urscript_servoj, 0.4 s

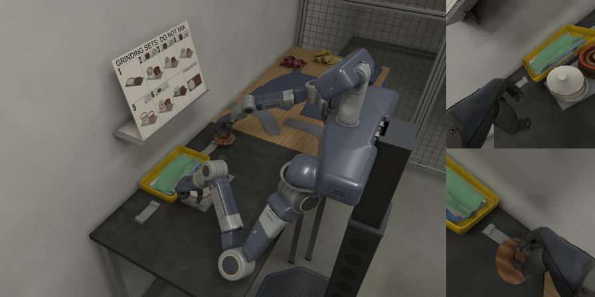R joints 52 79 -101 75 60 -45 37, 619 -299 74, 0 0 -100, 100 -1 0, 15, tips 15 31 124, 23 60 125, 6 62 125, -10 43 56, -22 41 51. L joints 51 44 -68 114 26 -91 33, 488 191 145, 1 0 -100, -100 0 -1, 46, tips 15 -16 124, 24 -77 125, 7 -77 125, -10 -40 66, -21 -39 59. Torso joints 604. Base. Camera -92 982 1170, 38 -68 -63, -87 -49 1
servoj([0.9105, 1.3723, -1.7612, 1.3148, 1.0392, -0.7773, 0.6474]) # right
rq_move(216) # right
set_thumb([0.015, 0.031, 0.124]) # right
set_index([0.023, 0.060, 0.125]) # right
set_middle([0.006, 0.062, 0.125]) # right
set_ring([-0.010, 0.043, 0.056]) # right
set_little([-0.022, 0.041, 0.051]) # right
servoj([0.8977, 0.7626, -1.1808, 1.9853, 0.4537, -1.5969, 0.5822]) # left
rq_move(133) # left
set_thumb([0.015, -0.016, 0.124]) # left
set_index([0.024, -0.077, 0.125]) # left
set_middle([0.007, -0.077, 0.125]) # left
set_ring([-0.010, -0.040, 0.066]) # left
set_little([-0.021, -0.039, 0.059]) # left
set_torso([0.604])
set_base([0.000, 0.000, 0.0000])

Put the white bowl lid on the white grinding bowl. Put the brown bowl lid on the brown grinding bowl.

servoj([0.9079, 1.3856, -1.7622, 1.4564, 0.9456, -0.8576, 0.8059]) # right
rq_move(255) # right
set_thumb([0.018, 0.062, 0.111]) # right
set_index([0.021, 0.045, 0.119]) # right
set_middle([0.005, 0.045, 0.117]) # right
set_ring([-0.010, 0.043, 0.055]) # right
set_little([-0.021, 0.041, 0.051]) # right
servoj([1.1036, 0.7236, -1.1652, 2.0502, 0.5385, -1.5984, 0.4190]) # left
set_thumb([0.015, -0.016, 0.125]) # left
set_ring([-0.010, -0.040, 0.065]) # left
set_little([-0.021, -0.040, 0.059]) # left
set_base([0.000, 0.000, -0.0001])
